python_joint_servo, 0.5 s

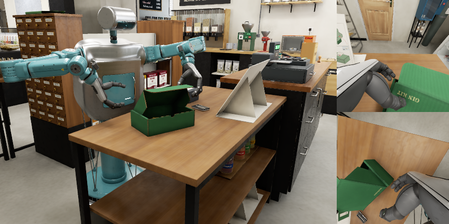R joints 92 70 -76 125 104 -55 143, 469 -140 146, 14 97 -20, 15 -21 -97, 63, tips 15 8 124, 21 86 125, 4 86 125. L joints 120 42 -102 104 77 -61 121, 611 115 160, 12 -66 -74, -76 -54 36, 60, tips 15 -7 124, 21 -82 125, 4 -82 125. Torso joints 199. Base. Camera 1512 -651 425, -77 57 -30, 59 81 0
right.servo_j([1.612, 1.223, -1.328, 2.188, 1.818, -0.962, 2.495])
right.gripper.move(0.063)
right.move_thumb(0.015, 0.008, 0.124)
right.move_index(0.021, 0.086, 0.125)
right.move_middle(0.004, 0.086, 0.125)
left.servo_j([2.099, 0.736, -1.773, 1.808, 1.341, -1.058, 2.120])
left.gripper.move(0.060)
left.move_thumb(0.015, -0.007, 0.124)
left.move_index(0.021, -0.082, 0.125)
left.move_middle(0.004, -0.082, 0.125)
torso.move(0.199)
base.move(0.000, 0.000, 0.000)

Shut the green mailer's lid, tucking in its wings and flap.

right.servo_j([1.610, 0.917, -1.436, 2.255, 1.435, -0.889, 2.945])
right.move_middle(0.004, 0.085, 0.126)
left.servo_j([2.114, 0.755, -1.821, 2.015, 0.888, -1.098, 2.352])
left.gripper.move(0.055)
left.move_thumb(0.016, -0.012, 0.124)
left.move_index(0.021, -0.081, 0.125)
